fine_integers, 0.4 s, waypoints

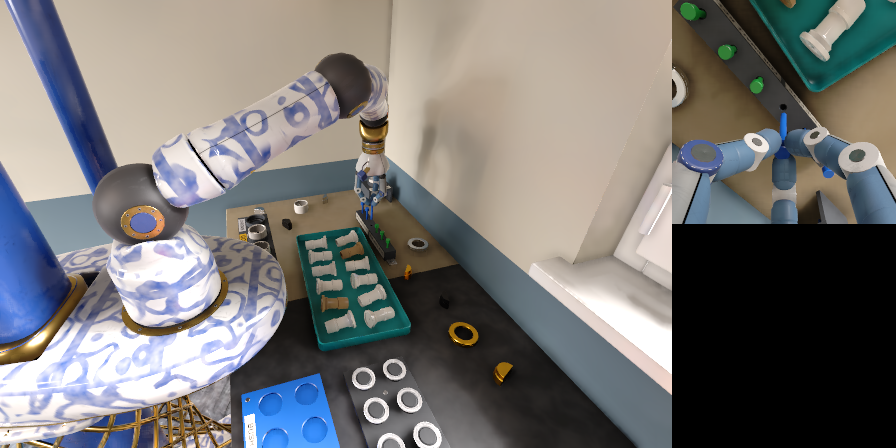R 478 408 897, 1 1 -100, -50 87 0, 6, tips 0 -11 146, 8 5 146, -11 6 146. Base. Camera 271 -433 1354, 10 84 -53, 99 -14 -3
47815,40819,89696,-8038,30270,65,608,0,-1112,14613,813,465,14613,-1087,647,14585,0,0,0

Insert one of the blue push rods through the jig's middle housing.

40345,39785,96790,-8057,30295,49,0,0,74,13974,-697,-417,13586,400,-202,13653,11,-13,1
